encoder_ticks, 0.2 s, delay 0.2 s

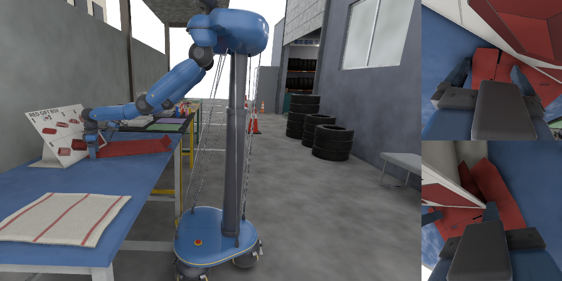R joints -2 37 50 21 -68 -5, 716 -124 829, 33 33 -88, 9 -94 -32, 0. L joints -7 44 40 6 -81 24, 674 124 818, 4 -11 -99, 31 -94 12, 94. Torso joints 681. Base. Camera 9 1308 1232, 1 -97 -26, -100 -2 3
2028,2470,2619,2282,1278,1991,0,1974,2546,2507,2117,1122,2323,94,681,0,0,2048

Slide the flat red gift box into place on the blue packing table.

2017,2466,2625,2277,1279,2003,0,1976,2545,2503,2124,1129,2320,94,681,0,0,2048
